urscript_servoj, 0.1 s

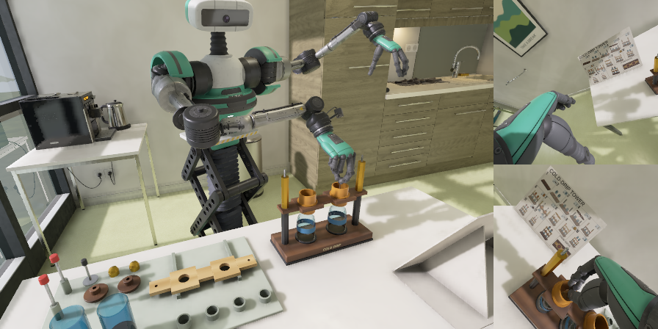R joints 73 12 -81 88 31 -86 79, 533 60 950, 4 -1 -100, 100 -8 4, 4, tips 15 37 124, 24 55 126, 6 57 125, -10 43 56, -22 42 51. L joints 88 98 -56 103 93 -81 6, 410 489 1205, 0 0 -100, -100 1 0, 96, tips 15 12 123, 21 -106 124, 4 -106 125, -13 -107 122, -28 -104 102. Torso joints 307. Base. Camera 952 -597 1309, -74 55 -38, 62 79 -5
servoj([1.2773, 0.2092, -1.4136, 1.5400, 0.5486, -1.4997, 1.3752]) # right
rq_move(243) # right
set_thumb([0.015, 0.037, 0.124]) # right
set_index([0.024, 0.055, 0.126]) # right
set_middle([0.006, 0.057, 0.125]) # right
set_ring([-0.010, 0.043, 0.056]) # right
set_little([-0.022, 0.042, 0.051]) # right
servoj([1.5360, 1.7031, -0.9771, 1.7975, 1.6313, -1.4121, 0.1105]) # left
rq_move(0) # left
set_thumb([0.015, 0.012, 0.123]) # left
set_index([0.021, -0.106, 0.124]) # left
set_middle([0.004, -0.106, 0.125]) # left
set_ring([-0.013, -0.107, 0.122]) # left
set_little([-0.028, -0.104, 0.102]) # left
set_torso([0.307])
set_base([0.000, 0.000, 0.0000])

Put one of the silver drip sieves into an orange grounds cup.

servoj([1.2687, 0.2116, -1.4187, 1.5384, 0.5394, -1.4917, 1.3789]) # right
rq_move(255) # right
set_thumb([0.016, 0.050, 0.120]) # right
set_index([0.022, 0.048, 0.123]) # right
set_middle([0.006, 0.050, 0.122]) # right
set_ring([-0.011, 0.042, 0.056]) # right
set_base([0.000, 0.000, -0.0003])
